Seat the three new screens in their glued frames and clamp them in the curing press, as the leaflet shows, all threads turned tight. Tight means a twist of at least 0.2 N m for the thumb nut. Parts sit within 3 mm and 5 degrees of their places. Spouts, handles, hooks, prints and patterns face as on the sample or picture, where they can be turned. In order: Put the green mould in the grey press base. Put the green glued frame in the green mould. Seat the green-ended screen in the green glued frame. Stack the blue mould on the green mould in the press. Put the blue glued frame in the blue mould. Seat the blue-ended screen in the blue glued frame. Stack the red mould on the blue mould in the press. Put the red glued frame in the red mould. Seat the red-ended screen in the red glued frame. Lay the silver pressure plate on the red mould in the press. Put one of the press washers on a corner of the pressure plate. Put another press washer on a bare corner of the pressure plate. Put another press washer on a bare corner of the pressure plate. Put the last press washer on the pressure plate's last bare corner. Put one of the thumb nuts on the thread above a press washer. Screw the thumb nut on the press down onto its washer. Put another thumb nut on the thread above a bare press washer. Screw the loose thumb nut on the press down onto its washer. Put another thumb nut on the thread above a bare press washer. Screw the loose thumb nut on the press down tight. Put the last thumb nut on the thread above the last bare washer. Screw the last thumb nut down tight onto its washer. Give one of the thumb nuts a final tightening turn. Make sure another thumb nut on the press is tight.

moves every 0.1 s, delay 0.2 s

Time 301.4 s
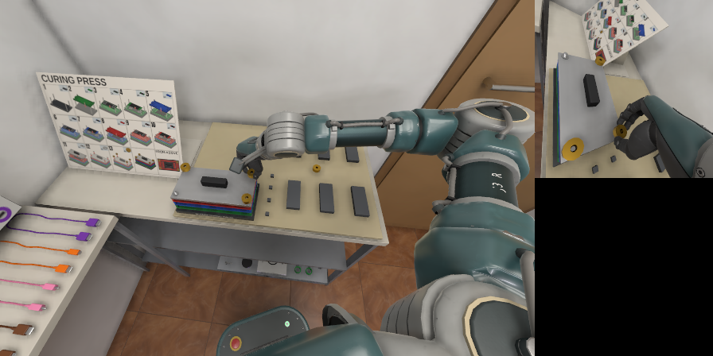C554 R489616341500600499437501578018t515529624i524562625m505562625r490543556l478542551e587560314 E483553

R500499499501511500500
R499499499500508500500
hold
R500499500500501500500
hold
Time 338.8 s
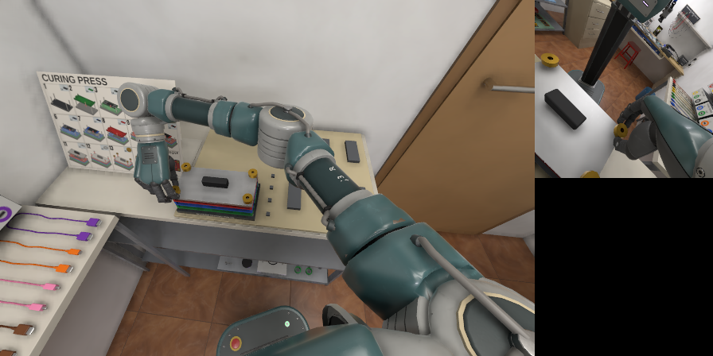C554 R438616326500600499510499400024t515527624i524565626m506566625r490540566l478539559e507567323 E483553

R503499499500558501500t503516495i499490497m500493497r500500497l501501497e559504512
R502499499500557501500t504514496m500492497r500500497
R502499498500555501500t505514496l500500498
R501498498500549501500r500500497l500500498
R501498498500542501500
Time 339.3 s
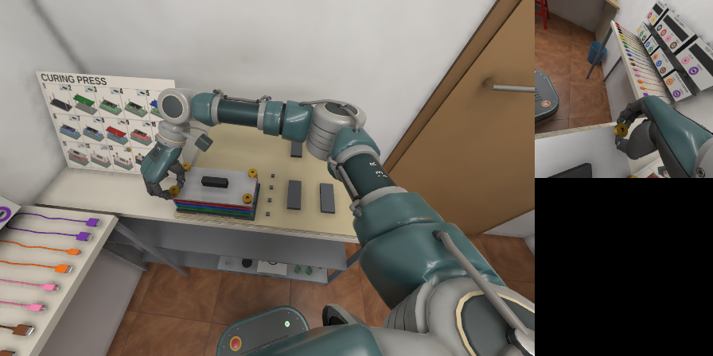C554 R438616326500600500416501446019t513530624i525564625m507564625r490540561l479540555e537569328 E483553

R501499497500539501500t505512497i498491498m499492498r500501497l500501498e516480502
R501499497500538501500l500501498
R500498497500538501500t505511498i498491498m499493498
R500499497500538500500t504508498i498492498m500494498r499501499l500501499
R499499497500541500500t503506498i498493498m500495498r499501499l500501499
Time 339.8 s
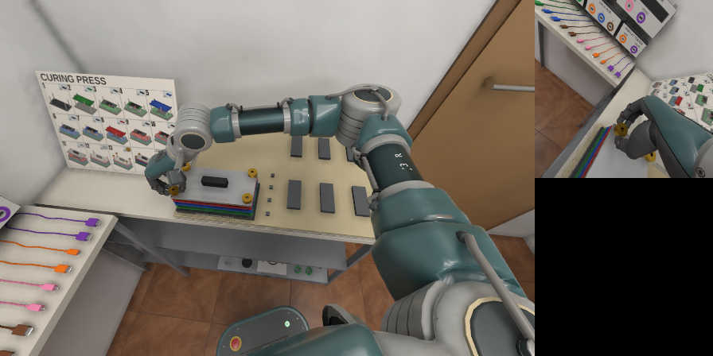C554 R438616326500600500401500517019t515531624i524565626m506564625r490541557l478541552e545561329 E483553

R499499497501546500500t503505499i499494498m500496498
R499499497501550500500t502504499m500497499r500501499
R498499497501555501500t502505499i499493498r500501500l501499501e456507497
R498499497501558501500t501503499i499496499m500498499
R497499497500559500500t500501500i499500500m500499500r500499500l500501500e444503490
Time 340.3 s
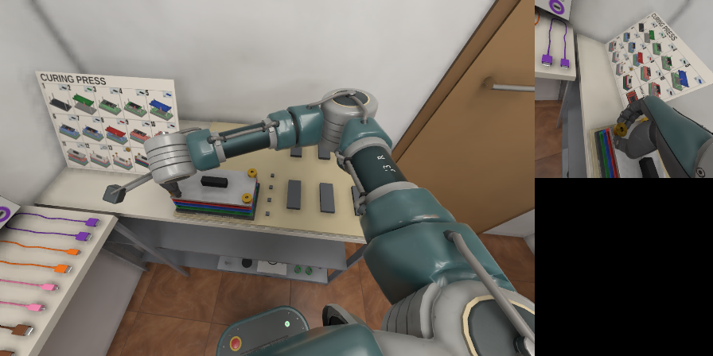C554 R438616326500600500441500581020t516529624i524565626m506564625r490542556l478542551e536564329 E483553

R497499498500550499500t500499500i500501500m500501500r500499500l500501499e450489490
R498499498501528499500i500502500m500502500
Rt501498500i500503500
R500499499501501500500t500498500i500503500m500501499
R500499499t500497500i500503500m500502500
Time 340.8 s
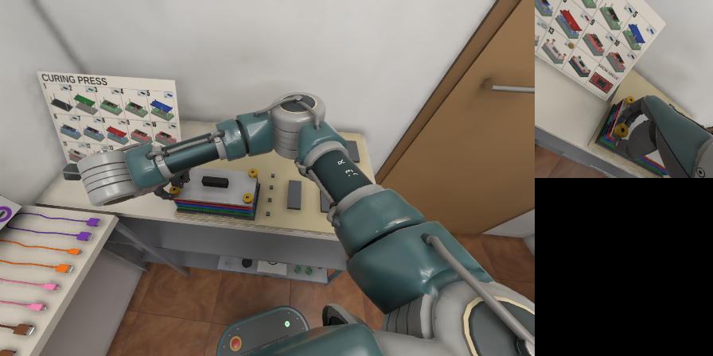C554 R438616326500600500516500599025t516528624i524567626m506567625r490541557l478542551e513564325 E483553

Rt500498500m500502500
R500500499500491500500i500502500r500500502l500499501
R500500499500469500500t500499500i500500499m500501500r500500504l501498505e528488509
R501499500500449500500i500499500r500499503l500499503
R502499500501442500500t499499500i500499500r500499506l500498505
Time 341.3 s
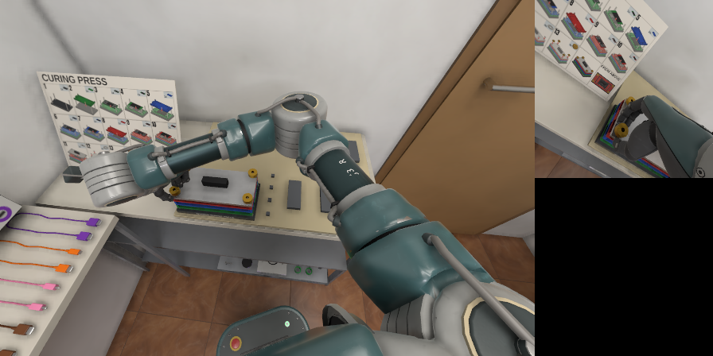C554 R438616325500600500505500600030t516525624i524571626m506569625r490541558l478542552e514563326 E483553

R502499499501442500500l500499504e552490506
R501500499500446500500r500500504
R500499499500450500500r500500502e532484501
R499500499500456500500r500500502l501500501
R499499500500461501500
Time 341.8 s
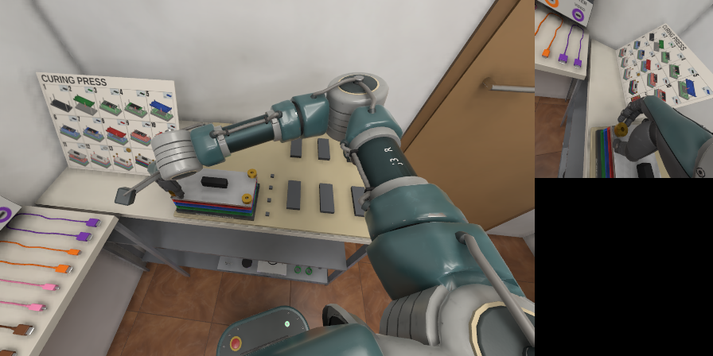C554 R438617326501600501413500549031t515524624i524570626m506569625r490540565l478539558e540555330 E483553

R499499500500464501500
R499498500500466501500l500500501
R499499500500465500500
R499500499500464500500e490532499
R499500499501462500500e483548496
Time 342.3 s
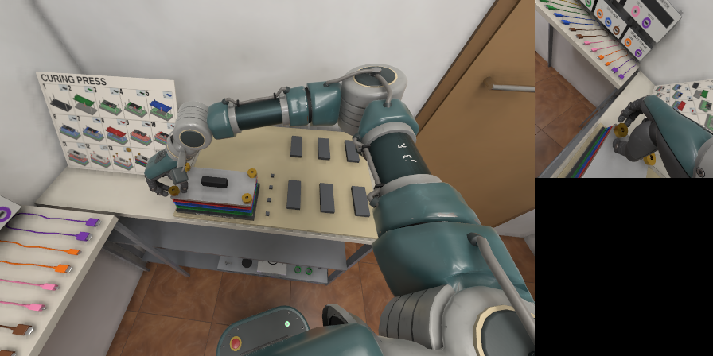C554 R438616326500600501401500490031t515524624i524570626m506569625r490540566l479539559e543554330 E483553

R500500500501454499500e470546493
R500501500501447499500t500503500i500496500m501497500
R498501499500443499500t500505500i500494500m501495500
R498500499501441499500i500494500m500495500
R498499499501441499500t500501500i500498500m500499500e438483487
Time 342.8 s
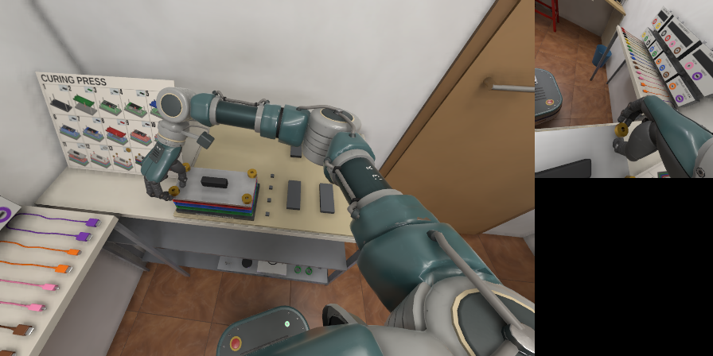C554 R438617326500600500451500413026t515527624i524567626m507567625r490540566l479539560e524572327 E483553

R499499499501452498500t500503499i499497499m500499499r500500499l500500499
R500499500501494499500t501510497i499494498m500496498r500500497l500500497e492493498
R502499500501537500500t501515495i499491497m500493497l501500497
R504499500501556501500r500500497e557508515
R502499499500559501500t503514496i498490497m499493498r500500497l501501498e559506511
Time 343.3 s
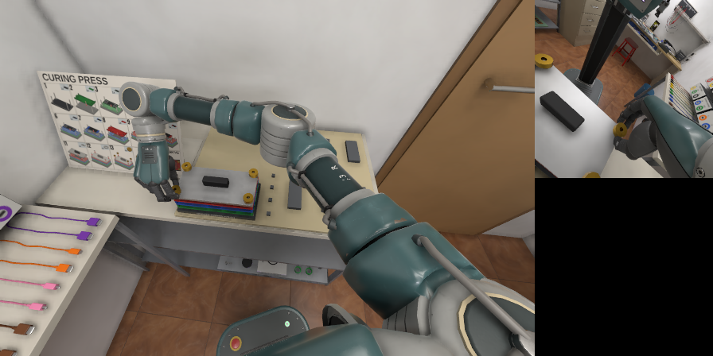C554 R438616326500600501495501400021t515529624i524565626m506564624r490540564l478539558e509567324 E483553

R502499498500557501500l500500498
R502499498500554501500r500500497l500500498
R501499498500548501500t505514496m500492497r500500497l500500498e538492502
R501498498500542501500
R500498498500539501500r500501497l500501498e518481502
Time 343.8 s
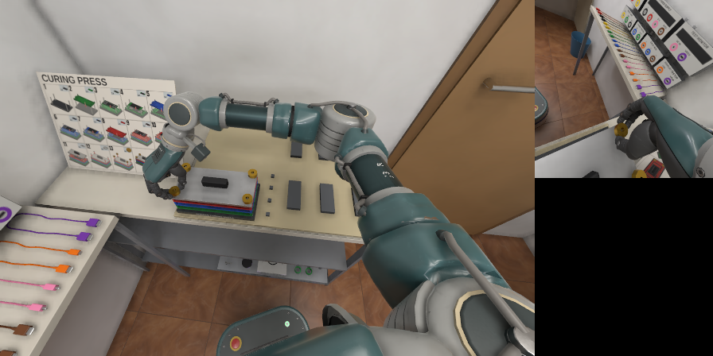C554 R438617326501600501412501453019t513531623i524565625m505564625r490540560l479540555e537570328 E483553

R500499498500539501500
R500499497500539501500t503513496m500493497l500501498
R500499497500538501500
R500499497500541501500t503512497r499501499l500501499
R499499497500546501500e477504500
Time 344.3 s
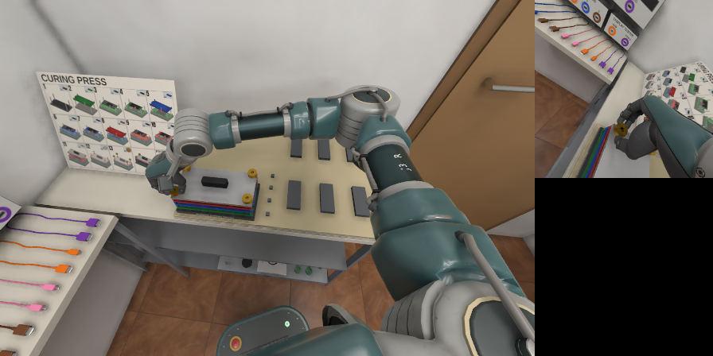C554 R438617326500600500403500524019t515531623i524565626m506564625r490541557l478541552e544562329 E483553

R498499497500551500500
R498499497501555500500m500494498r500502499
R498499498501558500500t501507498i499494499m500496499r500501500e447510493
R498499498501559500500t500501500i500499500m500499500r500499500e445505490
R498499498501541500500t500499500i500501500m500501500
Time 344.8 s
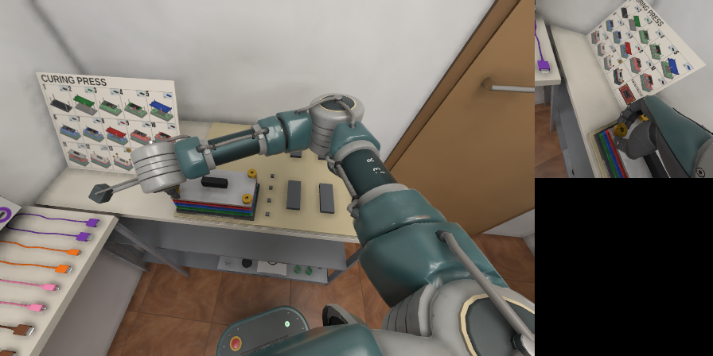C554 R438617326500600500460500592019t515530624i524565625m506563624r490543556l478542551e531566329 E483553

R499499498501496500500i500502500m500502500e501494501
R500499499501458500500t501499500i500503500m500502500e535486509
R502498499501443500500t501498500i500503500m500502500
R501499499500442500500t500498500i500503500
R500500499500446500500r500500501l500499501e544491503
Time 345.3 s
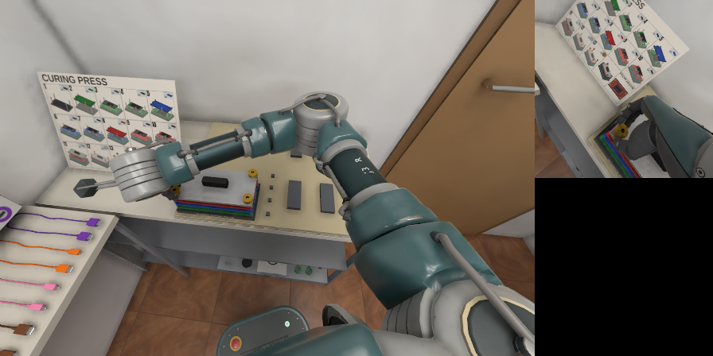C554 R438617326500600501464499593025t515527624i524567626m506566625r490541556l478542551e523565328 E483553

R500499499501450500500t500498500m500501500r500498503l501498503
R499499499501455500500r500499506l500499502
R499499499500460501500m501501500l501499505
R499499500500463501500
R500499500500463500500r500500502l501499504
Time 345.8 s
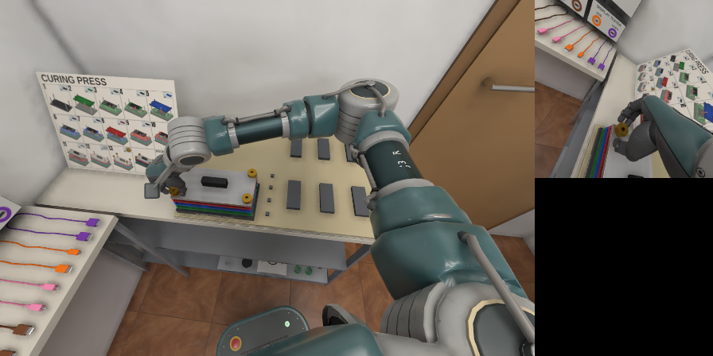C554 R438616326500600501404500527029t515525624i524570626m506568625r490540561l478540553e543560329 E483553

R499499500500462500500r500500502l500500502
R499500499500462500500r500500502l500500502e484527498
R499500499501457499500r500500502e473540495
R500501499501450499500m500501500r500500502
R499500499500445499500t500504500i500493499m500495500
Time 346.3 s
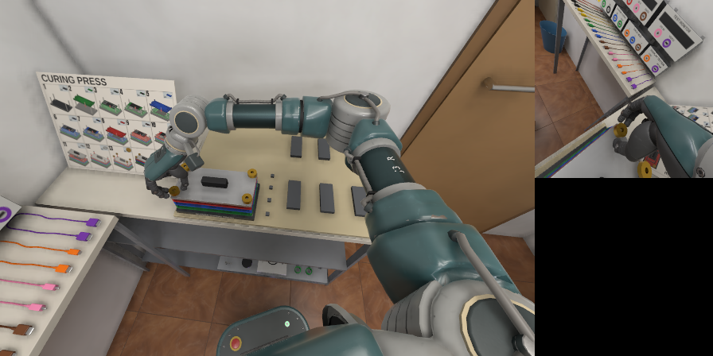C554 R438616326500600500409500458030t515525624i524570626m507569625r490540564l478539559e541564329 E483553

R498499499500442499500
R498500499501441499500i500495500m500495500
R499500499501440499500t500499500i499500500m500499500e439480485
R500500499500454499500t500504499i499498499m500498499r500500499e454475487
R500499499500478499500t501511497i499494498m499495497r500500497l500500498
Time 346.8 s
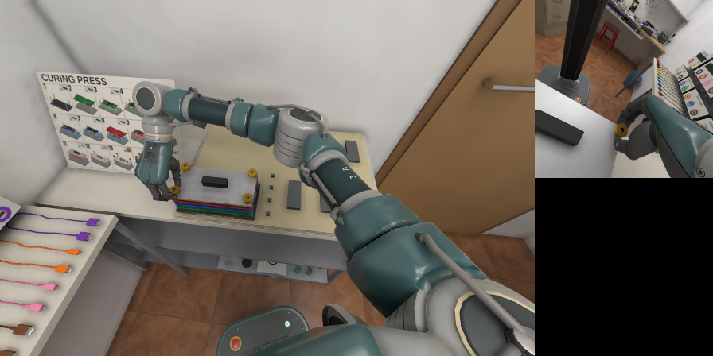C554 R438617326500600500502500400023t515527624i524565626m507565626r490540566l479539559e509568323 E483553

Rt501516496i499491498m499493497l501500497
Rt500509498i499494499m500496499r500500497
R500499499501500500500t501509498m500496499r500500497l501501498
R500500499501513500500t501509498l500500498
R501500499501536500500m500495498r500500497l500500498e536505512
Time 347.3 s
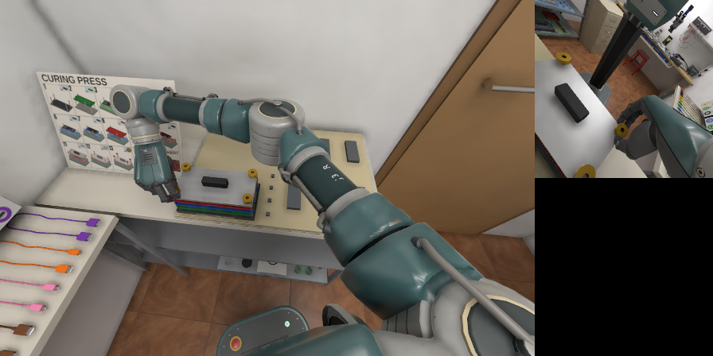C554 R438617326500600500521500402020t515530624i524564625m506564625r490540563l479540556e503564322 E483553

R502500500500553501500
R502499500500558501500r500501497l500501498e560506514
R502499499500558501500
R501500499500556501500t502511497i499493498m500494498r500501498l500501498e554495506
R501499498500552502500r500501498l500501498e544484504
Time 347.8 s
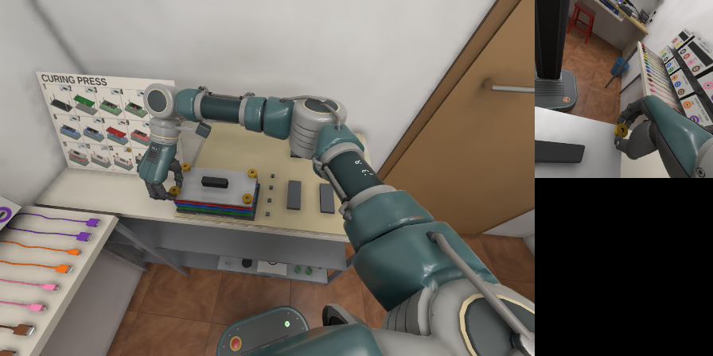C554 R438617326501600501438501422020t514530624i524564625m506564625r490541558l478541553e529566328 E483553

R501499498500544502500
R500500498500538501500t503510497r500501499e520479501
R500500498500536501500
R500499498500536500500
R500499498500537500500t503509498r499502499
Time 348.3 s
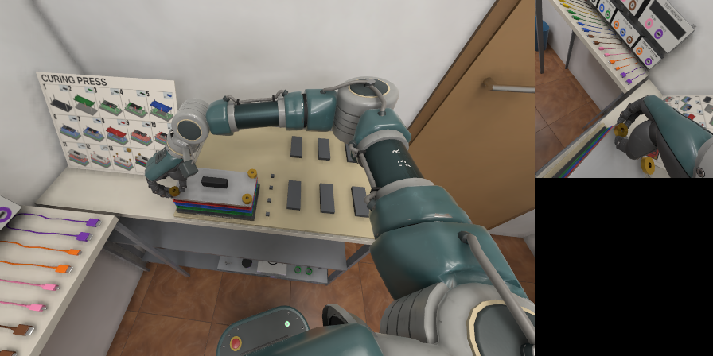C554 R438617326500600500400500492020t514530624i524564625m506565625r490542556l478542551e543557329 E483553

R500499498501537500500
R500499498501541500500
R499499498500546500500e480540498
R499499498500551500500
R499500499500556500500e456518496
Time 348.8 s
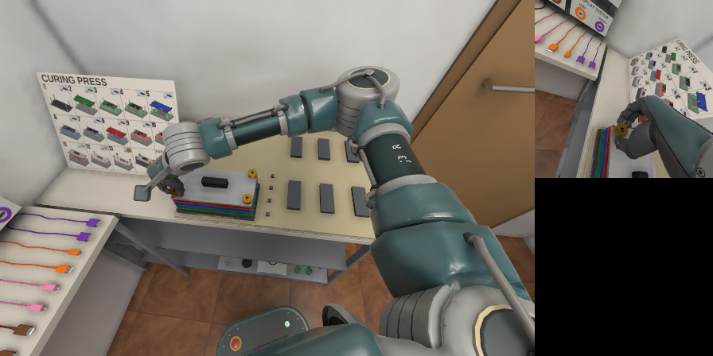C554 R438617326500600500416500554020t515530624i524565626m506565625r490543556l478542551e541555330 E483553

R498500498501558500500t501505499i499496499m500497499
R498499498501559499500t500501500i500499500m500501500e444507489
R498499498501537499500t500499500i500501500
R499499499501491499500t500499500i500502500m500502500e504492502
R501500499501456499500t500498500i500503500m500502500
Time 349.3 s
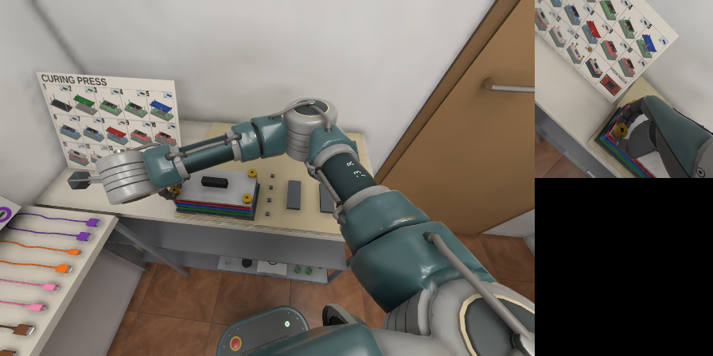C554 R438617326499600500503500600022t515529624i524565626m506566625r490543556l478542551e517567326 E483553

R503499500501443500500t500497500i500503500m500502500e551488509
R502499499501442500500t500497500i500503500m500502500
R500499499501446500500r500499502l500499501
R499500499500450500500r500498506l501498505e532490501
R499500500500456500500r500499504l500499504
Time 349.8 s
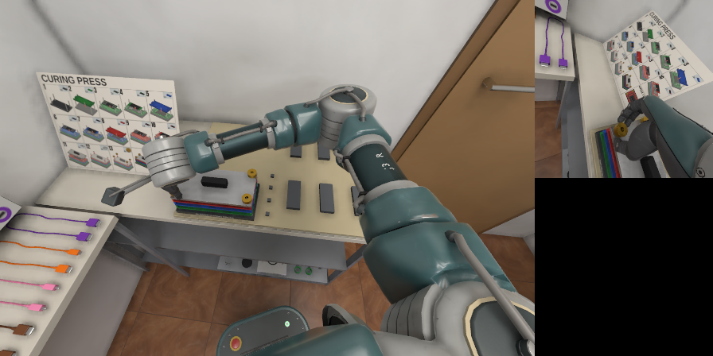C554 R438617325500600501428500569029t515526624i524569626m506569625r490543556l478542551e534562329 E483553

R500498501501461500500t500499500r501497504l500499503
R500499500500463500500r501498504l500500502
R499500500500463500500
R499500500500462500500r500500502l501500502
R499499500500461500500r499501503l501499503e485531497
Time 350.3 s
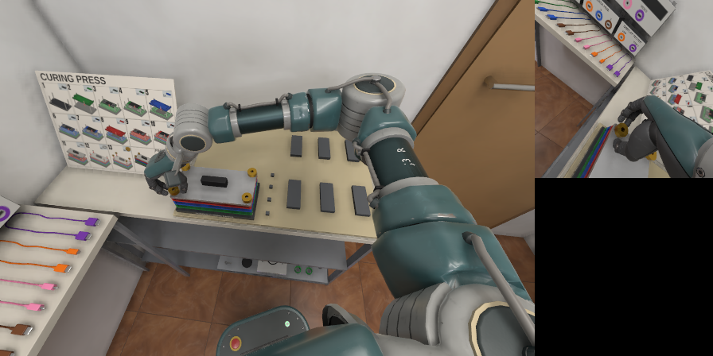C554 R438616326500600500400500492030t515524624i524570626m506569625r491539563l478540556e543558330 E483553

R499500499501456500500e474542494
R500501499501450499500i500499500m500499500
R499501499501445499500t500505500i500494500m500495500
R498499499501442499500
R498500499501440499500i500495500m500495500
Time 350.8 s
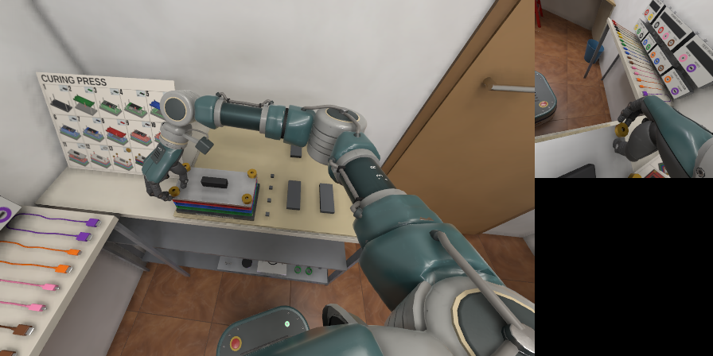C554 R438617326500600501442500419028t515525624i524568626m506568626r490540566l479539559e527572327 E483553

R499500499500441498500t501501500i499498499m500499499e438477485
R500500499500456498500t501507498i499495498m500497498r500500498l500500499e456474487
R500498500501480499500t501514496i499493498m500495498r500500497l501500497
Rt501515496i499492498m500494498
Rt500509498i499494499m500496499r500500497l501501497
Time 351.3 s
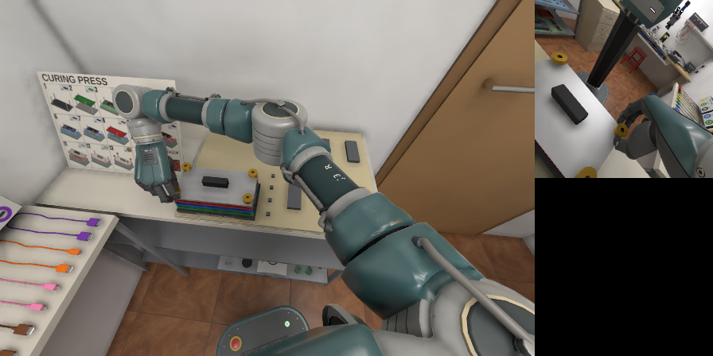C554 R438617326501600500521500402021t516529624i524565625m506564625r490540565l479539559e505565322 E483553

Rm500496498r500500497
R500499499501515500500t501515495i498491497m500492497l500500498
R500498499501539501500t500514495m500493497r500500497l500500498e536505514
R501498499500554502500i499492497l500500498
R501498499500558502500r500501497l500501498e560505514
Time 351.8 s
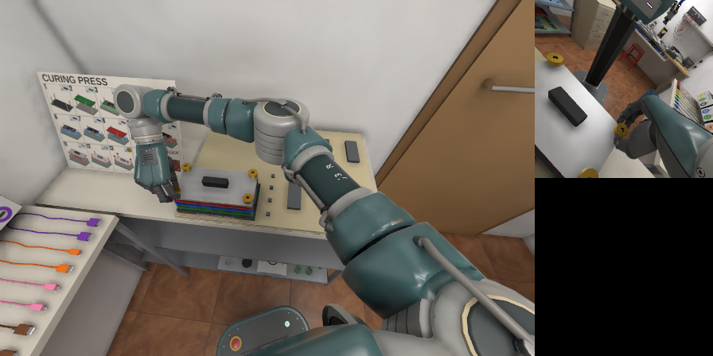C554 R438617326501600501505501400019t515530624i524564625m506564625r490540561l479540555e506564323 E483553

R500498499500558501500t502518494i499490497m500491496l500501498
R500497499500558501500t503522492i498489496m499489495r500501498e552492506
R500497499500552502500t504524491i497488496m499488495r500501498l500501499e542481504
R500497499500543502500t504525491i497486496m499487495l500501499
R499497499500538502500r500501499
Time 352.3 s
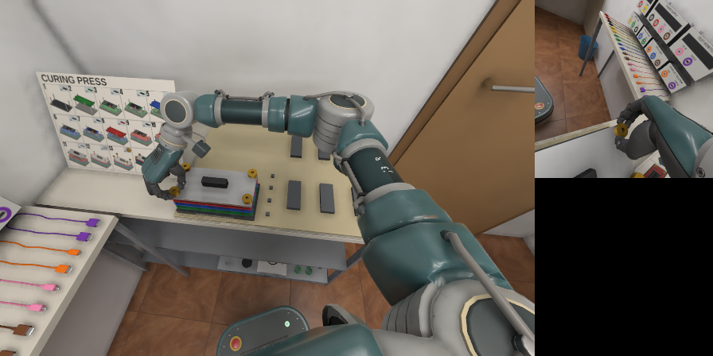C554 R438617326501600501415501447018t514531623i524564625m506564624r490541557l478541552e534565329 E483553

R499498499500536501500t504524491r500501499
R500498499500536501500t503523492i498487496m500489496r500502499
R500498499500537501500t503521493i498488496
R500498499500538500500t503519494i498489497m500490496
R499498499500542500500t503517495i498489497m501490496
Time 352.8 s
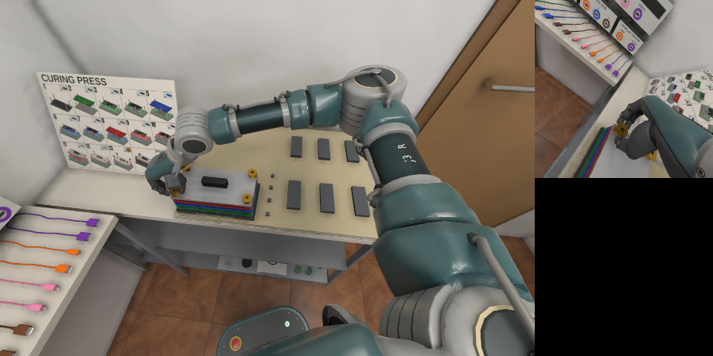C554 R438617326499600500401499514018t514531624i524564626m505564625r490543556l478542551e543554330 E483553

R499498499500547500500t502516495i498490497m501491496e480535499
R499498499500552500500t502515496m500492497
R499498499500557500500t501514496i499492497m499493497e455516496
R499498499500559500500t500507498i499496499m500497499
R499498499500559500500t500501500i500501500m501500500e447506489
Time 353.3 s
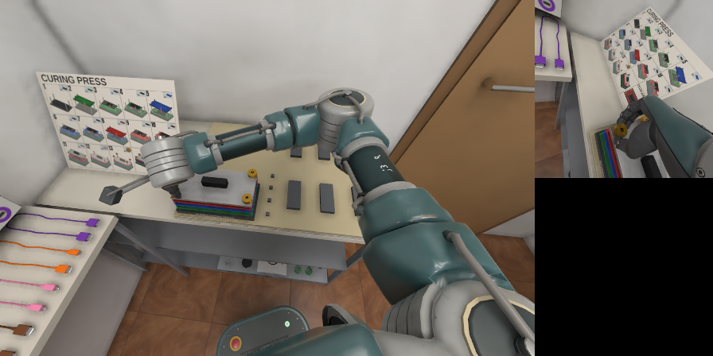C554 R438617326500600500446500584019t515530624i524564626m506563625r490543556l478542551e534564329 E483553

R500498499501528500500t501500500i500502500m501501500
R500499499501481499500t501499500i500502500m500502500
R502500499500451499500t501499499i500503500m500502499e543487510
R502500500500442499500t500498499i500504500m500503499
R500500499500443499500t500497500i500504500m500504500r500499502l500499501e548490505
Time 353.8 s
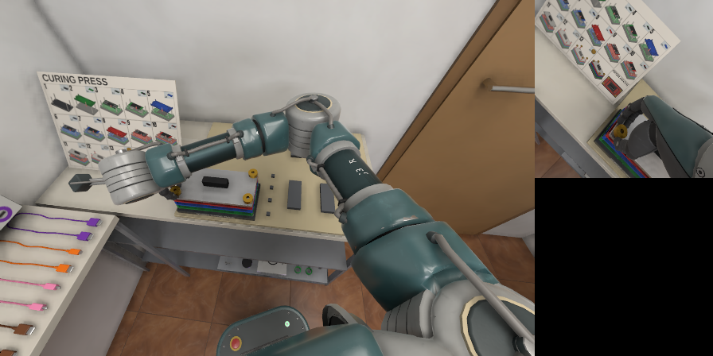C554 R438616326500600501469499595025t515527624i524566626m507566625r490543556l478542551e525563329 E483553

R500501499500447500500r500498506l501498505
R499500499500451500500i500501500r500498504l500499504
R499500499500456500500r500498506l501498504
R499500499499461500500r500499505l501498503
R499500499499463500500l501499503
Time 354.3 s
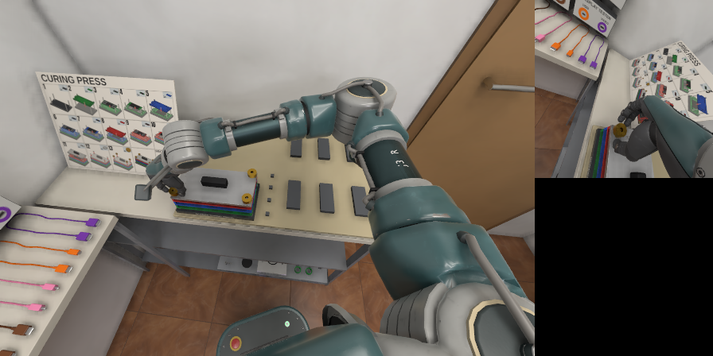C554 R438616326500600501407500537031t515524624i524570626m507570625r490541560l478540555e541559330 E483553

R499499500500463501500t500501500
R499500499500463501500r500500501
R499500499500463500500l500500501e485531497
R499499499501457499500e472538495
R499501499501449499500t500501500i500498500m500499500
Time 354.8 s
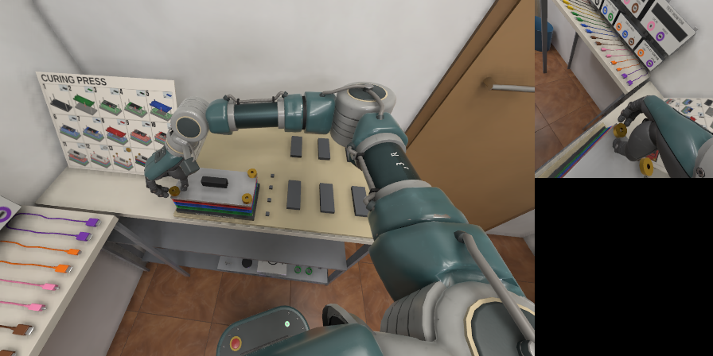C554 R438616326500600500407500462031t515524624i524570626m507570625r490540565l479539559e540565329 E483553

R499501498500444499500t500505500i500494500m500495500
R498500498500442499500
R499500498501441499500t500505500i500494500m500495500
R499500498501441499500t500501500i499498500m500499500e440476485
R499499498501458498500t501513496i499493498m499495498r500500499l500501499e456472488
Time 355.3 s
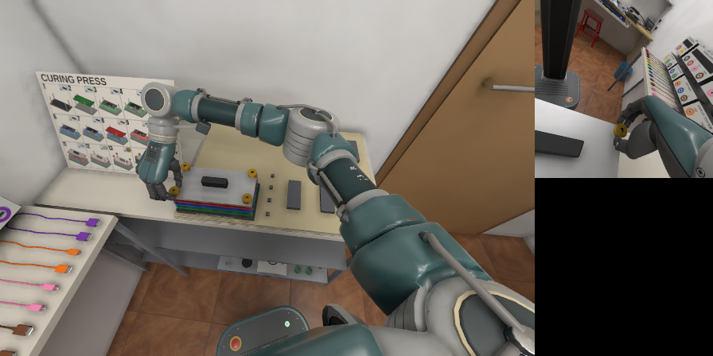C554 R438616326499600500473500404023t515528625i524565626m507565625r490540566l479539559e520571326 E483553

R499498499501482498500t502524492i498490496m499491496r500500497l501501498
R501499500t501525491i498489496m499491496l501500497
Ri498488496m500492497r500500497l501500497
R501499499502501500500t501523492r500500497
R501499499501517500500l500500498
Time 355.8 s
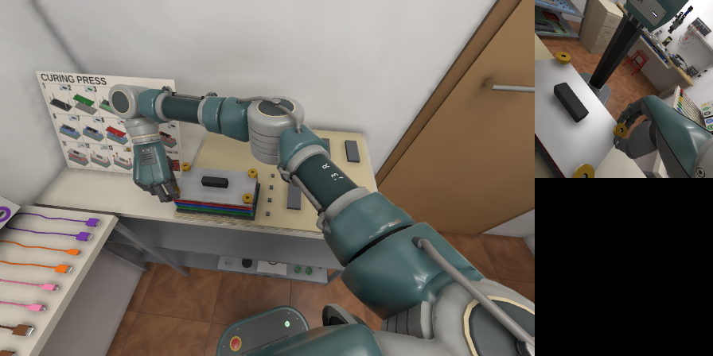C554 R438616326500600499522499402019t516530624i524564625m505562624r491540563l479539557e503563322 E483553

R501499499501541500500t501522492m500493497r500500497l500500498
R501498499500546501500t502521493l500500498e546506514
R501498499500538501500t503520494i498490497m500493498r499501497l500501498
R500498499500526501500t504519494
R500498499500516501500t505518494m500493497l500501499
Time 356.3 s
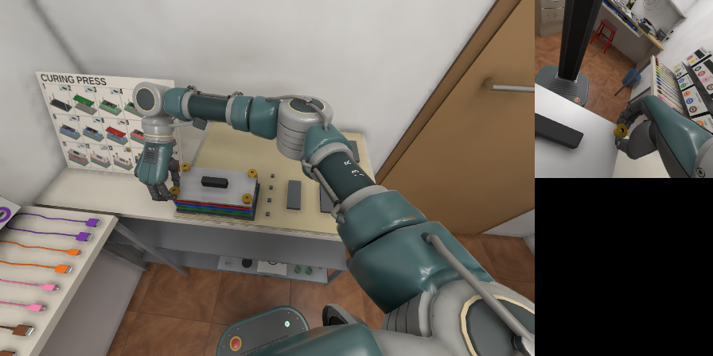C554 R438617326500600500470500405019t513530624i524563625m506563624r491540559l479539553e516565326 E483553

R500499499500511500500t505517495i499491497r500501499l500501499
R500499499500509500500t505516495m500493497
R500498499501509500500r500501499l500501499
R500498498501510500500r500501499
R500499499500516500500t504517495e514497502
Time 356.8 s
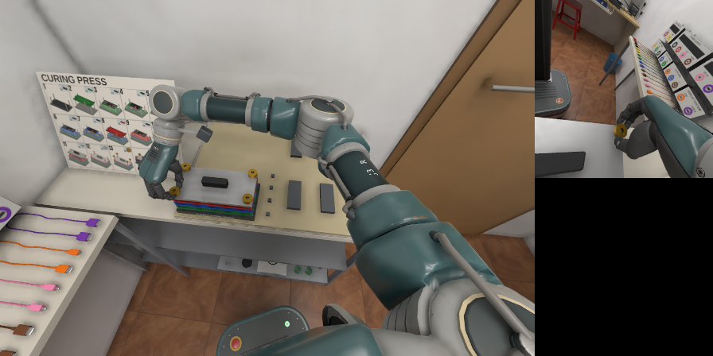C554 R438617326500600500445500416019t514530624i524563625m506563624r490542557l478541552e526567328 E483553

R501499499500523500500
R501498499501527501500
R501498499500529501500
R500498499500524500500e517491501
R500498498500516500500
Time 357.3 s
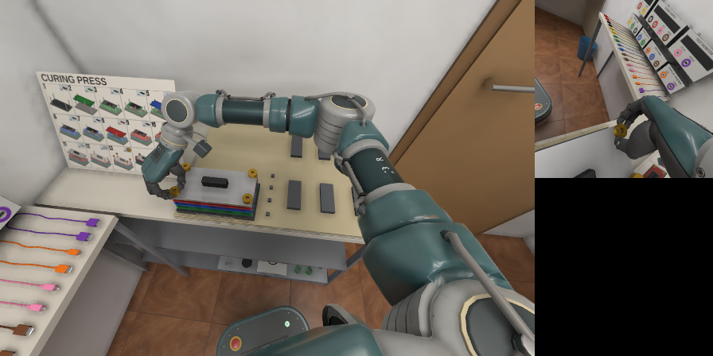C554 R438617326500600500415500448019t513530624i525563625m507563625r490542556l478542551e538565329 E483553

R500499498500511500500t506517495m499492497r500501500
R500499499500509500500
R500498499501509500500
R500498498501510500500
R500499498501516500500e504487501
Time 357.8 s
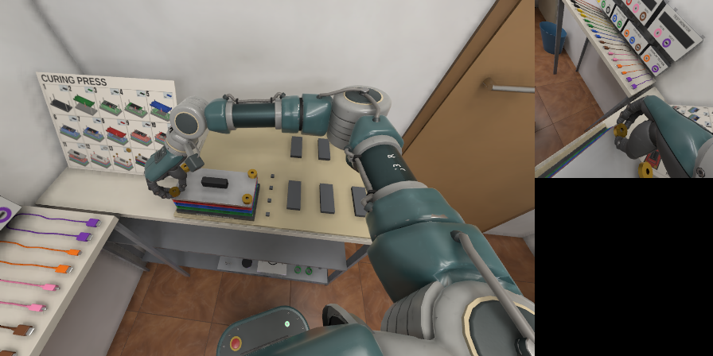C554 R438617326499600500406499467019t513530624i525563625m506563625r490543556l478542551e541563329 E483553

R500499499500523500500
R500498499500522500500
R500499499500516500500
R500499499501512500500
R500498499501510500500t507517495
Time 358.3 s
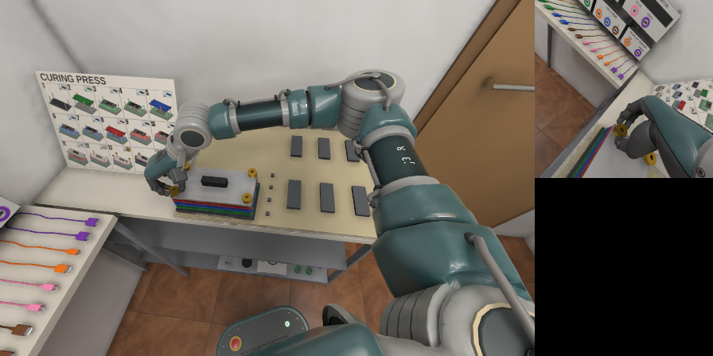C554 R438616326499600500400499499019t513530624i525563625m506564625r490543556l478542551e544556329 E483553

R499499499500510500500
R499499499500510500500
R500498499500510500500
R500499499500510500500
R499499499501510500500t508517495
